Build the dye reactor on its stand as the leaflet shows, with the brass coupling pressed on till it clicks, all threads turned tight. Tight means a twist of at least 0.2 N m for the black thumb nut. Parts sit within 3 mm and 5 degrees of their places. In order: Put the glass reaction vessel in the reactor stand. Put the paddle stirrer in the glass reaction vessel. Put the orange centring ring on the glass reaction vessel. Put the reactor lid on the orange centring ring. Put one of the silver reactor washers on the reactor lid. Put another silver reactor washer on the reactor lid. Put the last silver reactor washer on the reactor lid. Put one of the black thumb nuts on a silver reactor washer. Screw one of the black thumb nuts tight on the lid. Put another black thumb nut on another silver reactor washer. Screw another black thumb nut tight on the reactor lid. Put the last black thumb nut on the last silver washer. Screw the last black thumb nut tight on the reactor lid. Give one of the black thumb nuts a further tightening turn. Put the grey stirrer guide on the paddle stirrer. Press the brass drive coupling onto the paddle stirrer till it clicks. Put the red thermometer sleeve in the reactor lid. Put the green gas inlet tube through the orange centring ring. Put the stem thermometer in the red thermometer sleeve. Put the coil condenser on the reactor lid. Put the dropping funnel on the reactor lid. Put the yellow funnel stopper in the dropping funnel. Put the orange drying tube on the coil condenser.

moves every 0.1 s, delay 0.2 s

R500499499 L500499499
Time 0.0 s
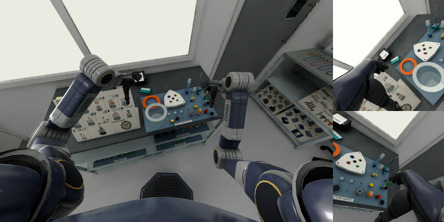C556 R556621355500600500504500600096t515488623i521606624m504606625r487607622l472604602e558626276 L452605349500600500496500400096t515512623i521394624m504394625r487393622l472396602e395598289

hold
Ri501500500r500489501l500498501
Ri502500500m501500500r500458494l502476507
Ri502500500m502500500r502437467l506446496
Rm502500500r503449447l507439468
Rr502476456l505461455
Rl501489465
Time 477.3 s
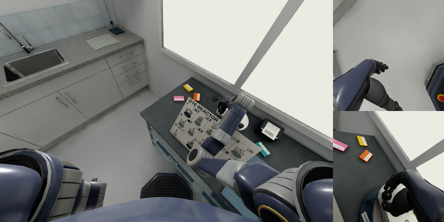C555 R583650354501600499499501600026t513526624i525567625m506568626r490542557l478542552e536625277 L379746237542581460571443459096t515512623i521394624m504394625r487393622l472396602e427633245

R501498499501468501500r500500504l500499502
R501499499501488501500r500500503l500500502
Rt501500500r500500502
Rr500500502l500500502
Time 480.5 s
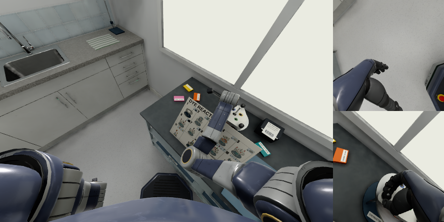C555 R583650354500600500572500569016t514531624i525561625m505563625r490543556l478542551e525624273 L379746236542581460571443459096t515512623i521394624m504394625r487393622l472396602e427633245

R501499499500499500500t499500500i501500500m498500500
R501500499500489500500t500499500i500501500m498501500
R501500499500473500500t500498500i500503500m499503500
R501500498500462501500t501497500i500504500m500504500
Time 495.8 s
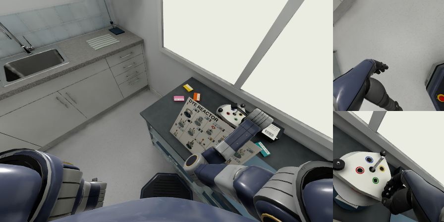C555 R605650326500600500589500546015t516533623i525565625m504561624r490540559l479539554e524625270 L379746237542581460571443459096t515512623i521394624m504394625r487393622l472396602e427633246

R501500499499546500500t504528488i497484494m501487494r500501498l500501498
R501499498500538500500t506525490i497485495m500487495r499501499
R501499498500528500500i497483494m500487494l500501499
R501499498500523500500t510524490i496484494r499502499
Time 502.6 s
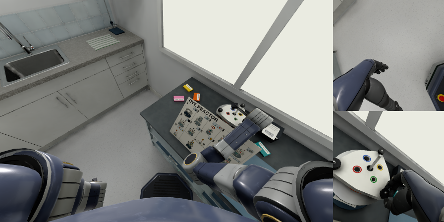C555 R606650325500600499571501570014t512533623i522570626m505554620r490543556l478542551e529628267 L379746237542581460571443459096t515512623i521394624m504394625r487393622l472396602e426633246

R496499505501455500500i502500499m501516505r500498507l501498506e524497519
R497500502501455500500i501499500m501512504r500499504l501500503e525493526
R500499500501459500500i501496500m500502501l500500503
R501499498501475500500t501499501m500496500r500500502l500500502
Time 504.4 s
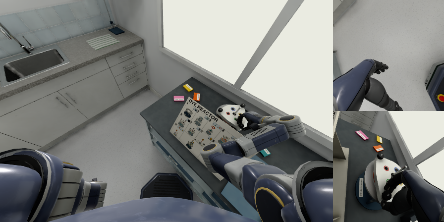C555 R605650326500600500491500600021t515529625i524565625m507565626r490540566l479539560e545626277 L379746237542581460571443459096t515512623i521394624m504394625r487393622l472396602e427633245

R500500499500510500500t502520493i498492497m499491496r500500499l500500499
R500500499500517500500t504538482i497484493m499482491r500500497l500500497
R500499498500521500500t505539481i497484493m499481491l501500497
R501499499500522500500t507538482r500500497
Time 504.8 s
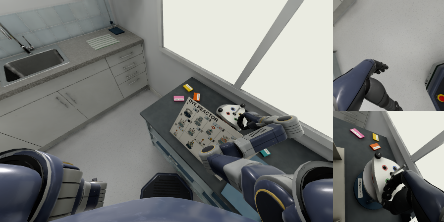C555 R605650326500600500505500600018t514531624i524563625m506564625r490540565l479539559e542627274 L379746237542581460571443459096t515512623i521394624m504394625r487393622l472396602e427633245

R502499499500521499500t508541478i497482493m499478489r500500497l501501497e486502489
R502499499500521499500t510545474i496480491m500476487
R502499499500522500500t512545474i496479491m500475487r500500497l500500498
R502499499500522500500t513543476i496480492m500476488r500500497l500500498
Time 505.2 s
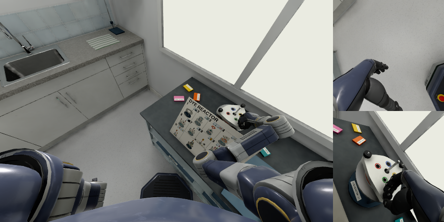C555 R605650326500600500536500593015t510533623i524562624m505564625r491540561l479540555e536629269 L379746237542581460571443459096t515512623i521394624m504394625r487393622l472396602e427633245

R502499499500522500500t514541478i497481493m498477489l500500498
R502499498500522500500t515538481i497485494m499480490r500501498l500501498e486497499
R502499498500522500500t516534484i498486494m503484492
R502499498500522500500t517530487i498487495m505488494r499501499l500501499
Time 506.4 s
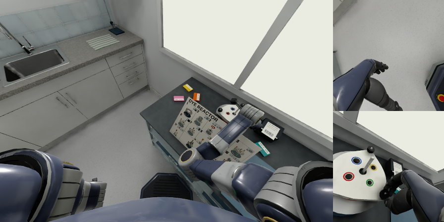C555 R606650325501600500594499535010t510535623i524564625m506556622r490543556l478542551e522624271 L379746237542581460571443459096t515512623i521394624m504394625r487393622l472396602e427633246

Rt512516494i498488496
Rt504506499i499496499m499500500
Rt499499500i500501500m500501499
Rt500498500i500502500m500502499
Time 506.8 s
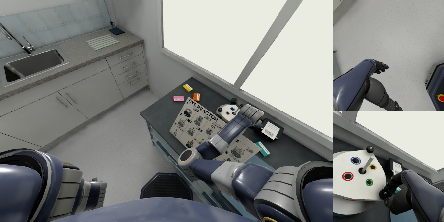C555 R606650326501600500594499535011t509535623i523565625m506556622r490543556l478542551e522624272 L379746237542581460571443459096t515512623i521394624m504394625r487393622l472396602e426633246

Rt501497500i500503500m501504500
Rt502496500i500504500m501505500
R497499503500499501500t505485501i500511500m501516502r500498504l500498504
R498500502t507484500i501508500m500517502r500499503l500499503
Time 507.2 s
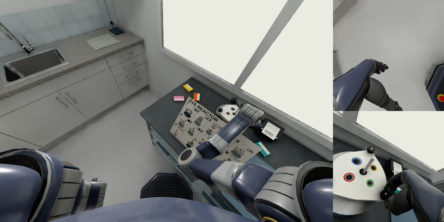C555 R606650326501600500594499535019t508531623i523568625m506561622r490543556l478542551e522623272 L379746237542581460571443459096t515512623i521394624m504394625r487393622l472396602e427633246

Rt505489501i501504500m500517503r500498507l501498506
Rt502497500m500505501r500500504
Rt500501501i500499500m500499501r500500504l500500503
Rr500500502l500500502
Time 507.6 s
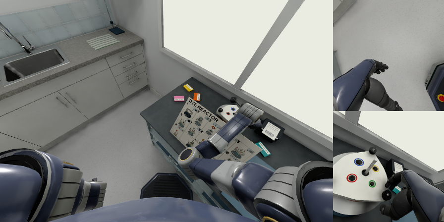C555 R605650326500600500594500535045t515517624i524575625m507579625r490541562l479539557e522623272 L379746237542581460571443459096t515512623i521394624m504394625r487393622l472396602e427633245

R500498499t500501500r500500502l500500502
R500489499
R501478499500499500500r500499501
R501465499500498500500r500499501
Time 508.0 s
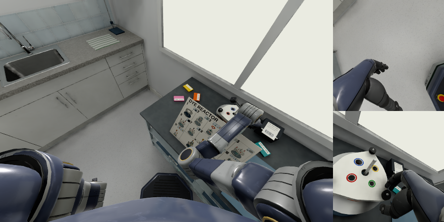C555 R605648326500600500593500536042t515518624i524575625m507576625r490541565l478539559e522623273 L379746237542581460571443459096t515512623i521394624m504394625r487393622l472396602e427633245

R501456497500497500500
R503451490500497500500r500500501
R505451482500496501500
R508461469500496501500
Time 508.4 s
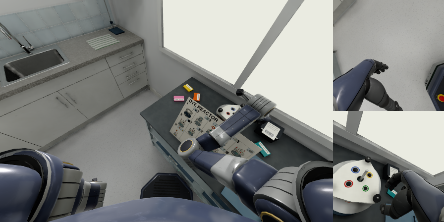C555 R606630325501600500592500539042t515518624i524575625m507576625r490540566l478539559e523617282 L379746237542581460571443459096t515512623i521394624m504394625r487393622l472396602e427633245

R511474458500495500500e512492515
R513491451500495500500e513500506
R513504448500496500500
R513513447500497500500
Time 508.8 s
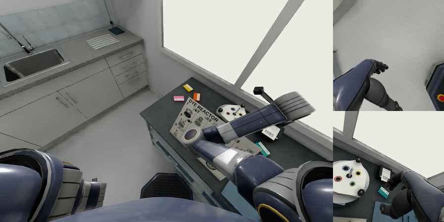C555 R609618308500600500589500546042t515518624i524575625m507576625r490540566l478539559e528614289 L379746236542581460571443459096t515512623i521394624m504394625r487393622l472396602e426633245

R513517448500497501500
R513518449500497500500
R513518449500498500500e520512490
R512518449500498500500e523510491
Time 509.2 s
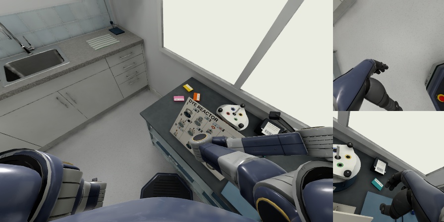C555 R615625286500600500587500550042t515518624i524575625m507576625r490540566l478539559e536620284 L379746237542581460571443459096t515512623i521394624m504394625r487393622l472396602e426633245

R512518449500497500500e527511488
R513519449500497500500e529511484
R513519449500497500500e530511482
R513518449500497500500e530510478
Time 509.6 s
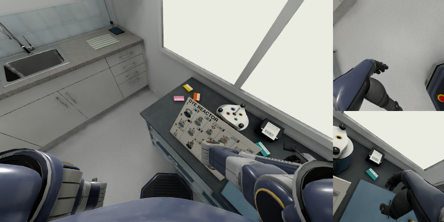C555 R620633264500600500585500553042t515518624i524575625m507576625r490540566l478539559e547625279 L379746237542581460571443459096t515512623i521394624m504394625r487393622l472396602e427633245

R512518450500497500500e529509476
R512519449500498500500e530506477
R512519449499498500500e532503479
R512518449499498500500e535499480
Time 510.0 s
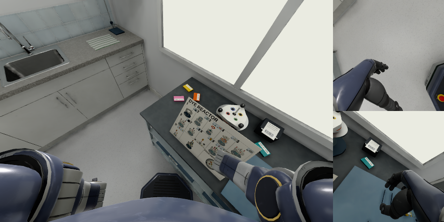C555 R626642239500600501582500558042t515518624i524575625m507576625r490540566l478539559e560629269 L379746237542581460571443459096t515512623i521394624m504394625r487393622l472396602e426633246

R513518449500497500500e537496479
R513518448500497500500e538493477
R512518448499498500500e536491475
R512518449499498499500e533491472
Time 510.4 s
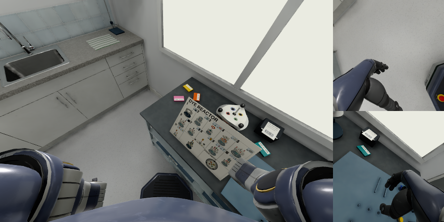C555 R630649220499600501579500561042t515518624i524575625m507576625r490540566l478539559e577627260 L379746237542581460571443459096t515512623i521394624m504394625r487393622l472396602e426633246

R511519450499498499500e529490468
R510525453499498500500
R509531459500497500500
R507537471500497499500
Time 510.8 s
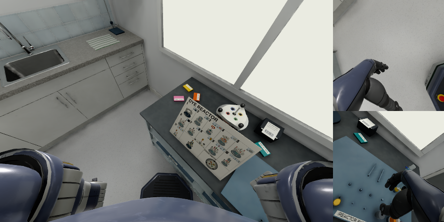C555 R635661197499600501576500565042t515518624i524575625m507576625r490540566l478539559e589623246 L379746237542581460571443459096t515512623i521394624m504394625r487393622l472396602e426633246

R504538483499498499500
R501531493499499500500
R500520498499499500500
R500510500
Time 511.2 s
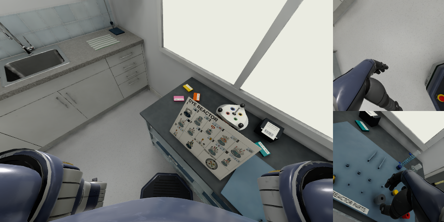C555 R637674190500600501574500567042t515518624i524575625m507576625r490540566l478539559e591622238 L379746237542581460571443459096t515512623i521394624m504394625r487393622l472396602e426633246

hold
hold
hold
hold
hold
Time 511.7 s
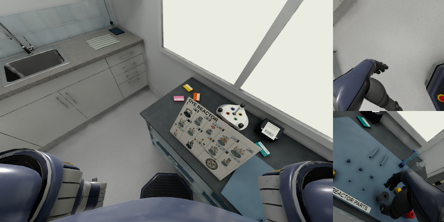C555 R637677190500600500574500568042t515518624i524575625m507576625r490540566l478539559e590622237 L379746237542581460571443459096t515512623i521394624m504394625r487393622l472396602e426633246

R499499501
hold
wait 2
R502506499
R504512498
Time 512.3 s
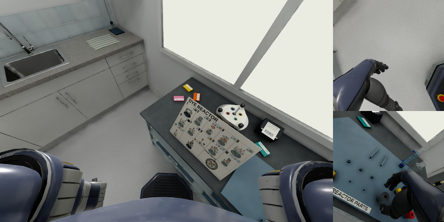C555 R637676190500600500574500568042t515518624i524575625m507576625r490540566l478539559e590622237 L379746237542581460571443459096t515512623i521394624m504394625r487393622l472396602e426633246

R503513499
R501510500
R500506500
hold
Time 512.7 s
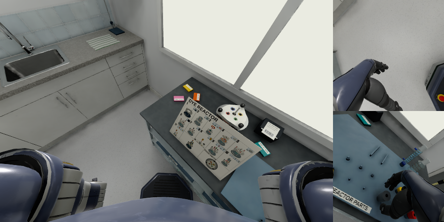C555 R638681190500600500574500568042t515518624i524575625m507576625r490540566l478539559e590622236 L379746237542581460571443459096t515512623i521394624m504394625r487393622l472396602e426633246

hold
Rt500503500i500496500m500495500
Rt500504500
Ri500495500m500495500
Rt500504500i500495500m500495500
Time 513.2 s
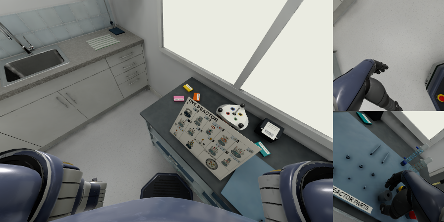C555 R638682190500600500574500568038t515520624i524573625m507573625r490540566l478539559e590622236 L379746237542581460571443459096t515512623i521394624m504394625r487393622l472396602e426633246

Rm500495500
Rt500503500i500496500m500495500
Rt500503500i500495500m500495500
Rt500504500m500495500
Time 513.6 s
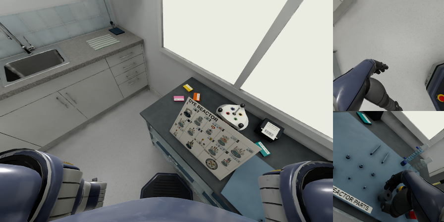C555 R638682190500600500574500568028t515524624i524567625m506567625r490540566l478539559e590622236 L379746237542581460571443459096t515512623i521394624m504394625r487393622l472396602e426633246

Ri500495500m500494500
Rt500499500i500495500m500499499
Rt500501500i500499500m500498499
Rt501509498i499498499m500496498r500500499
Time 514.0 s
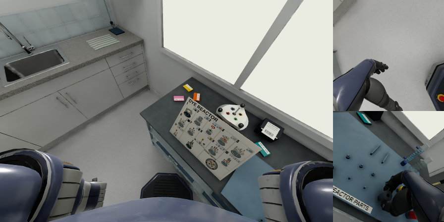C555 R638682190500600500574500568022t515525624i524563626m507563626r490540566l478539559e590622236 L379746237542581460571443459096t515512623i521394624m504394625r487393622l472396602e426633246

Rt502516496i499496498m499493498r500500497l501500497
Rt501514497m499494498
R499498500m499493497r500500497
R499491500i499494498r500500497l501500498
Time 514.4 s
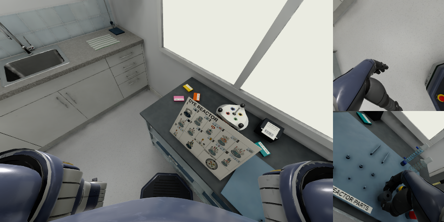C555 R638682190500600500574500568020t515527624i524562625m506562626r490540564l479539558e590622236 L379746237542581460571443459096t515512623i521394624m504394625r487393622l472396602e426633246

R500484500l500500498
R500483500r500500497l500500498
R500485500m500494498r500500497l500500498
R500491500
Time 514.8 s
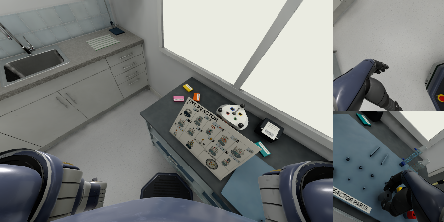C555 R638678190500600500574500568020t515527624i524562625m506562625r490540561l479540555e590622237 L379746237542581460571443459096t515512623i521394624m504394625r487393622l472396602e426633246

Rr500501497l500501498
hold
hold
R499490504t500512497r499501499l500501499e503499506
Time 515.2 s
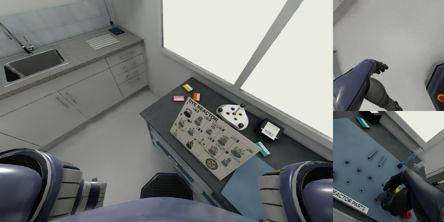C555 R638675190500600500574500568020t515527624i524562625m506562626r490541557l479540552e591622237 L379746237542581460571443459096t515512623i521394624m504394625r487393622l472396602e426633246

R498481510e501500512
R495479525e491506522
R491482539r500502499l500501499e480511531
R489483548t501513497e472514535
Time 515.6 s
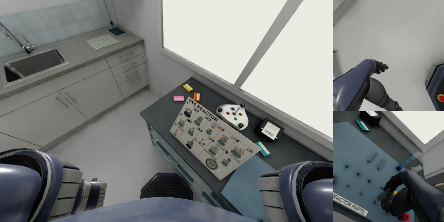C555 R637668195500600500574500568020t515527624i524562625m506562626r490542557l478541551e590623243 L379746237542581460571443459096t515512623i521394624m504394625r487393622l472396602e426633246

R488483551500500500500t501515496i499494498m500492497e466514533
R488484551t501517496i499493498m500491497e462513528
R488484551500500501500t501517495i499492498e458511522
R488484551m500491496e455510514
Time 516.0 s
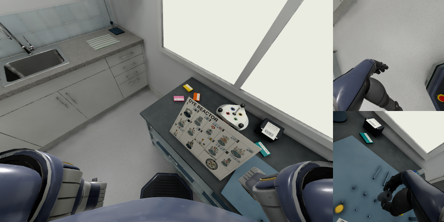C555 R632660219500600499574501568020t515527624i524562625m506562626r490543556l478542551e575629256 L379746237542581460571443459096t515512623i521394624m504394625r487393622l472396602e426633246

R489484551e448511498
R489485551e441513471
R489484551e444510447
R489484552
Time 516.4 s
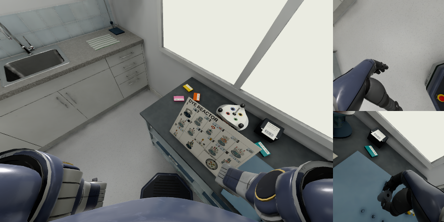C555 R628654239499600498574502567020t515527624i524562625m507562626r490543556l478542551e552634254 L379746237542581460571443459096t515512623i521394624m504394625r487393622l472396602e426633245

R489484553
R489485553
R489485552500500500500
R489484552
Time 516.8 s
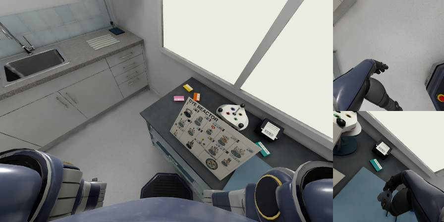C555 R623647262499600499574501568020t515527624i524562625m507562626r490543556l478542551e541634237 L379746237542581460571443459096t515512623i521394624m504394625r487393622l472396602e427633246

R489483552
R489484551
R489484551500500501500
R489484551
